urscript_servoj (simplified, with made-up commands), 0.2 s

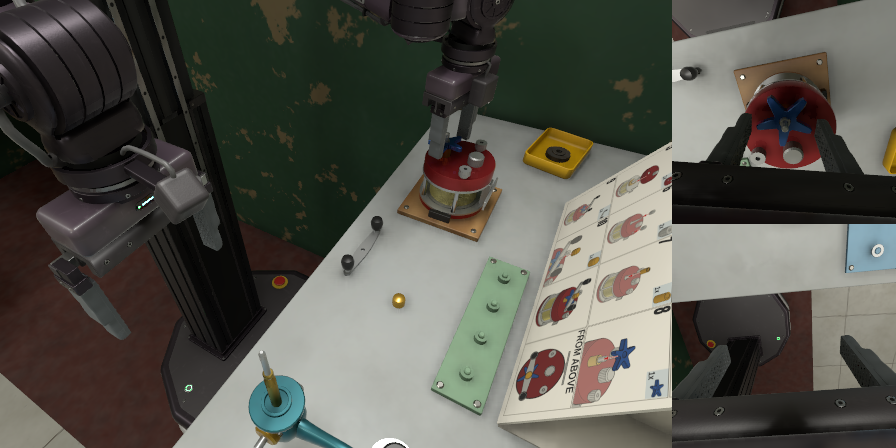R joints -49 -8 9 133 -14 -83 2, 209 -243 177, 0 0 -100, 0 -100 0, 110. L joints -12 3 -20 101 70 -88 114, 344 192 125, 0 0 -100, 27 96 0, 63. Torso joints 916. Base. Camera 485 -369 489, -39 60 -70, 86 51 -3
right: servoj([-0.8546, -0.1407, 0.1559, 2.3228, -0.2381, -1.4550, 0.0279])
right: rq_move(0)
left: servoj([-0.2063, 0.0486, -0.3471, 1.7704, 1.2200, -1.5423, 1.9955])
left: rq_move(110)
set_torso([0.916])
set_base([0.000, 0.000, 0.0000])

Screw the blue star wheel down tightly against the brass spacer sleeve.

left: servoj([-0.2052, 0.0523, -0.3495, 1.7714, 1.2230, -1.5456, 1.9980])
left: rq_move(202)
set_base([0.000, 0.000, 0.0001])
